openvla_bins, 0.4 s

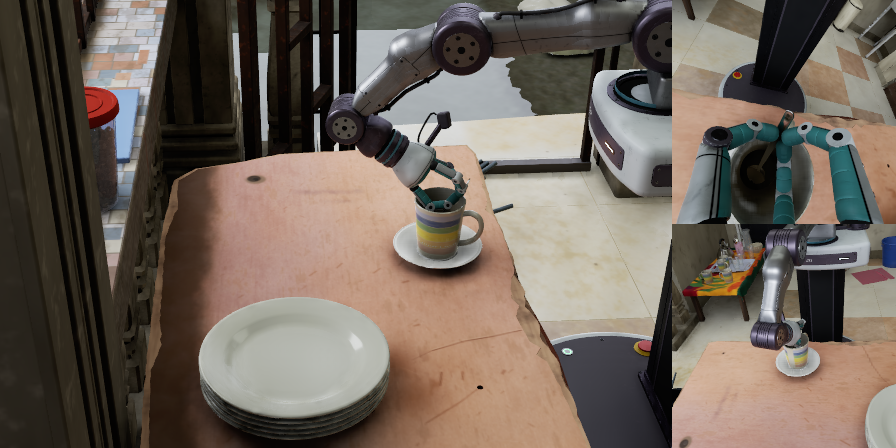R 206 -46 1833, 82 53 19, -20 59 -78, 4, tips 0 -13 111, 4 3 110, -6 4 109. Camera 1056, 0 -84 -54

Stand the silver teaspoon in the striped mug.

128 128 128 128 128 128 40 128 124 129 136 133 130 123 131 130
